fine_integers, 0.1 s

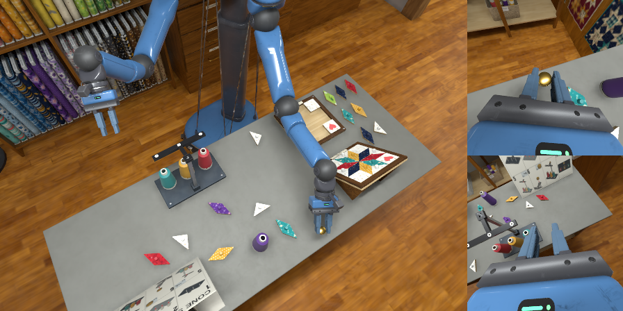R 757 -38 1228, 55 47 -69, 64 -77 -1, 28. L 680 720 971, 66 35 -67, 47 -88 0, 27. Base. Camera 1051 524 2005, -43 -19 -88, -42 91 1
75661,-3757,122777,-25021,-9042,-10685,2792,68016,71977,97095,-26227,-6602,-11680,2712,0,0,0

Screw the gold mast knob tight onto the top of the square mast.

75603,-3758,123032,-25019,-9041,-10688,2792,68046,71989,97440,-26213,-6597,-11700,24,5,-3,-1
